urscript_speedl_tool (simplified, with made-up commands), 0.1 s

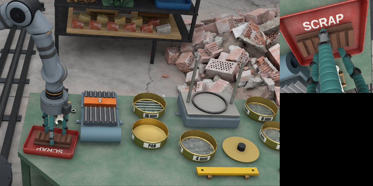R -215 1066 1177, -1 100 1, -89 -1 -46, 63. Camera 1842, 7 57 82, 99 -12 0

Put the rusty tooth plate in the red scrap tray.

speedl(in_tool([0.000, 0.007, 0.010, 0.00, 0.00, 0.00]), a=5)
rq_move(107)
